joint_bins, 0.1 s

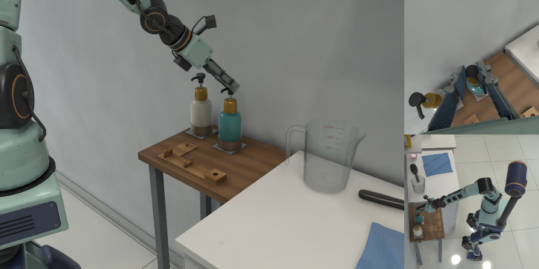R joints -64 27 -43 122 52 -4 -22, 582 185 199, 71 1 -70, 1 -100 0, 25. Torso joints 353. Camera 74 -689 558, 39 80 -45, 90 -45 -2

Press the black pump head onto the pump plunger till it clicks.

128 129 129 128 128 128 128 33 128
